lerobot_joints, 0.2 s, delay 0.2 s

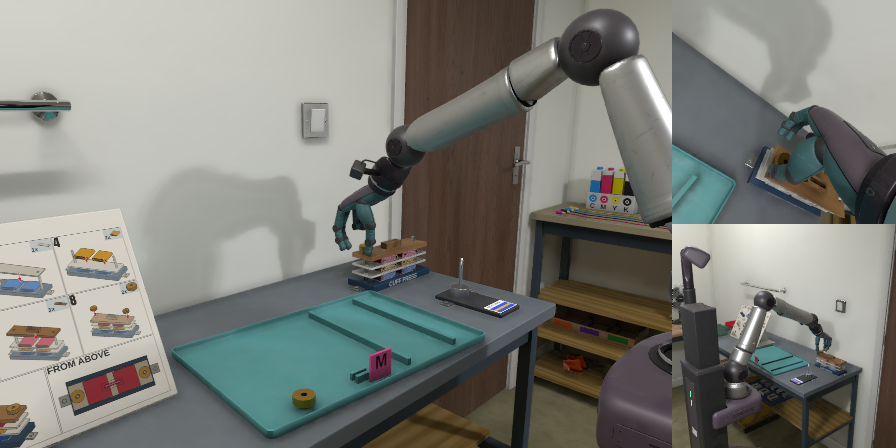R joints -4 30 -2 84 0 29 1, 669 33 87, 0 0 -100, 100 0 0, 47, tips 14 13 125, 24 74 125, 7 74 125, -10 41 66, -22 39 59. Torso joints 408. Base. Camera -50 785 355, 70 -68 -21, -70 -72 0
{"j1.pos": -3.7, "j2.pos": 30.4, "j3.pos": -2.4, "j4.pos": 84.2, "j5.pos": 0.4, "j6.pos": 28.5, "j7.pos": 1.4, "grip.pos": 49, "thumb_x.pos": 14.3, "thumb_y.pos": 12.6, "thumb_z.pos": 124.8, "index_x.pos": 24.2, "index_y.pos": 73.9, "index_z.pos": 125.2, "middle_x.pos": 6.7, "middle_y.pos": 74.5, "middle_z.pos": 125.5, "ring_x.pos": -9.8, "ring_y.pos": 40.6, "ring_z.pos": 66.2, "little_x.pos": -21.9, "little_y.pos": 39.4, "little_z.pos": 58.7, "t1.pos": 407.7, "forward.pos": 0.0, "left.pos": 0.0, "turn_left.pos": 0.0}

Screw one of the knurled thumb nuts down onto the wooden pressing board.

{"j1.pos": -1.5, "j2.pos": 34.1, "j3.pos": -1.5, "j4.pos": 78.4, "j5.pos": 1.2, "j6.pos": 30.4, "j7.pos": -0.4, "grip.pos": 37, "thumb_x.pos": 15.0, "thumb_y.pos": 24.2, "thumb_z.pos": 123.9, "index_x.pos": 24.2, "index_y.pos": 73.9, "index_z.pos": 125.3, "middle_x.pos": 6.6, "middle_y.pos": 75.1, "middle_z.pos": 125.4, "ring_x.pos": -9.9, "ring_y.pos": 40.6, "ring_z.pos": 65.9, "little_x.pos": -21.4, "little_y.pos": 39.4, "little_z.pos": 59.0, "t1.pos": 407.6, "forward.pos": 0.1, "left.pos": 0.0, "turn_left.pos": 0.0}
